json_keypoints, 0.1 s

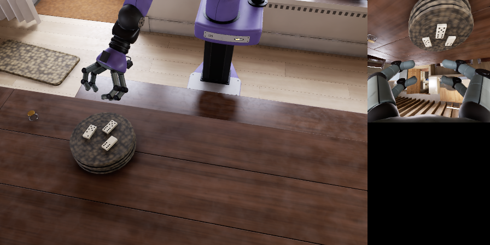R 701 -314 178, 69 -30 -65, 39 92 0, 49, tips 18 -32 131, 18 32 131, -18 32 131, -18 -32 131. Camera 1248 54 855, -59 -11 -80, -19 98 0
{"arm": {"points": [617.4, -277.5, 256.8, 687.1, -345.2, 178.4, 714.2, -282.0, 178.1], "thumb": [18.4, -32.3, 131.1], "index": [18.4, 32.3, 131.1], "middle": [-18.4, 32.2, 131.1], "ring": [-18.4, -32.1, 131.1]}}

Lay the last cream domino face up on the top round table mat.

{"arm": {"points": [616.0, -279.8, 257.4, 685.6, -347.6, 179.1, 712.9, -284.3, 178.8], "thumb": [18.4, -32.9, 131.7], "index": [18.4, 32.9, 130.7], "middle": [-18.4, 32.3, 131.7], "ring": [-18.4, -32.2, 131.7]}}
